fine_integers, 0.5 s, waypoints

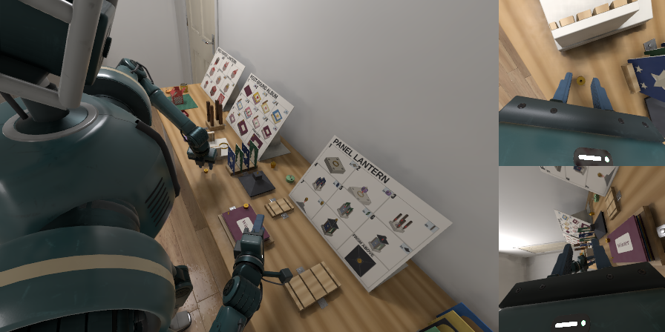R 360 -7 169, 56 81 -19, 3 -25 -97, 36. L 298 430 36, 15 29 -94, 86 -52 -2, 36. Base. Camera 164 -336 714, 31 69 -66, 93 -35 7
36017,-669,16945,-17531,3859,-5583,3639,29756,43049,3581,-25550,-14377,-4168,3608,0,0,0

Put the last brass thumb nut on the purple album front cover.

35974,-672,16936,-17408,3799,-5496,3639,29786,42967,2005,-25545,-14381,-4187,3608,60,-9,5
